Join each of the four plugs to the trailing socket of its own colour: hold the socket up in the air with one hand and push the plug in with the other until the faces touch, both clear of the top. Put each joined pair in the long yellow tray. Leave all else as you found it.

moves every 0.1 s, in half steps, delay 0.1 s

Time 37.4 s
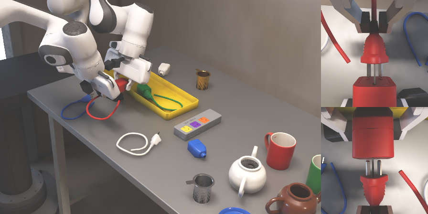C532 R457688567522594527572504430010e330611563 L472688583475593474427499569042e434574679

R513500513 L497500498
R513498516 L496500495
R514496519501498498500 L491500492
R515494525 L486500488
R515494525 L485500487
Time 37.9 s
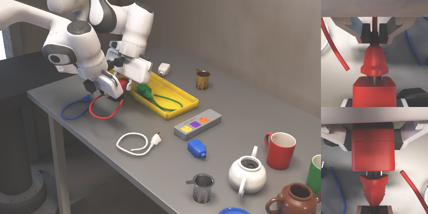C532 R459688569521594527572504430010e332614564 L472688583475593474427500568042e434574679

R517492528502498497500 L483502486
R516494530 L481502485
R514494529
hold
hold
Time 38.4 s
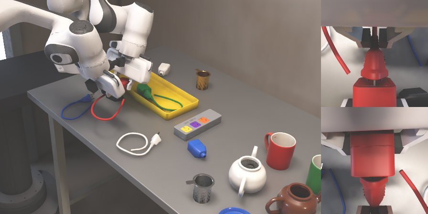C532 R461688570521594527572504430010e333615565 L472687583475593474427499568042e434574679

hold
hold
hold
R505494518 L487504494
R500496510 L491504499
R500496507501500498500 L496504502
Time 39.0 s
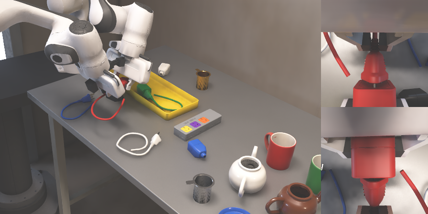C532 R460688570522594528572504431010e333614564 L472688583475593474427500569042e434574679

R501498503 L501504503500502500510
R500496500 L501502503500500500505
hold
L500500500501500498500
R500500500 L503500502
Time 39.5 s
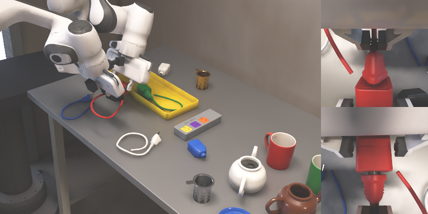C532 R460687571522593528572504431009e332614564 L472688583475593474427500569051e434574679

L513500513
L524500526
L527500528
L523500523
L513500513
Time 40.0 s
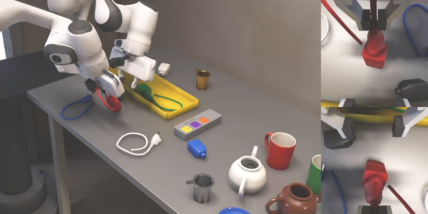C532 R460688571522594528572504431008e332614564 L477688589475593474428500569047e434573680

hold
hold
L500500500500500500460
L500500500500500500460
L500500500500500500460
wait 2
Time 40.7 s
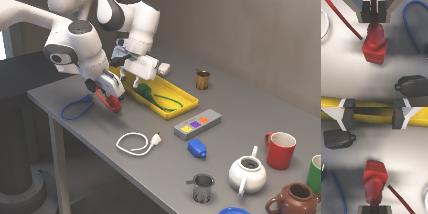C532 R460688571522594528572504431008e332614564 L478688589475593474428500569028e434573681

L500500500500500500472
hold
hold
L498500499
R502498504 L498500496
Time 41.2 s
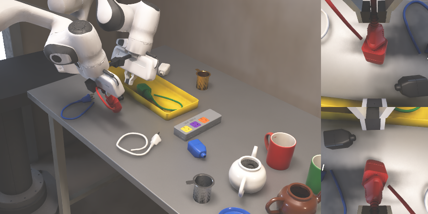C532 R460688571522594528572504431008e332614564 L478688589475593474427500569000e434573681

R504496508 L495500494
R508496513500498500500 L493500493
R510496514 L491500492
R509498511 L492500490
R505498506501500498500 L495500494
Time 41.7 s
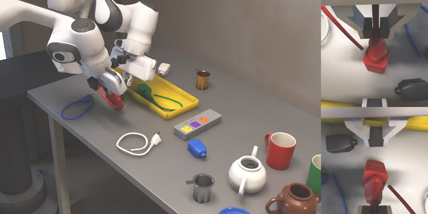C532 R462687574522594528572504431008e334616566 L476688587475593474427500569000e434573680

R503498502 L497500498
hold
hold
hold
R518496520 L499500497
R534494535
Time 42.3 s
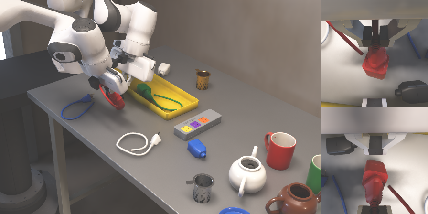C532 R463687574522593529572504431008e335617567 L475688587475593474427500569000e434573680

R526496532 L498500499
R509498511
R503504507
R502512508 L492502497
R500512507
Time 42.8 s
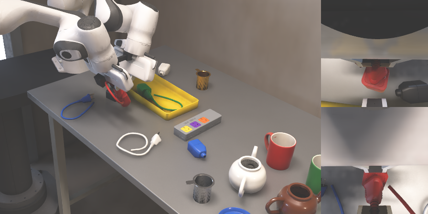C532 R467686578524593529572503431008e337620569 L476688587474593473427499568000e434573680

hold
R501504506
R501500506
hold
hold
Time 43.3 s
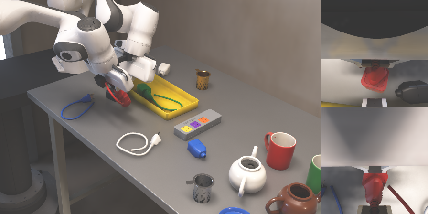C532 R467686578524593529573503431008e337620569 L476688587474593473427499568000e434573680

hold
R508506513497500505500 L499498502
R512508518 L506498509
R508510513497502505500 L505500511
L501498506502502497540
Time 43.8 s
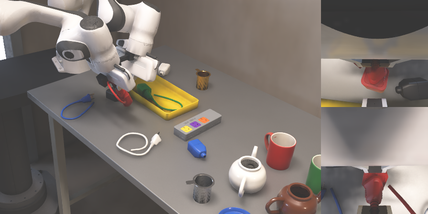C532 R469687580524593529572503431008e338622571 L478688589474593473427499568000e434573680

R498506499 L499496502502502497540
L499496502501500498540
R499504502 L498496499499500497540
L498498499499500497519
hold
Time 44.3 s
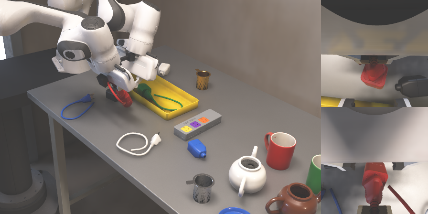C532 R469687580523593528572503431008e339622571 L478688590475593474427500569049e434573681

hold
Le507500504
Le513502509
Le517502511
Le517502514
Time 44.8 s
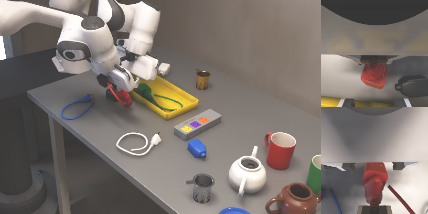C532 R469687580523593528572503431008e339622571 L478688590475593474427500568049e436573683

Le519504515
Le523504516
Le525506517
L497500498e528508519
Le528508519
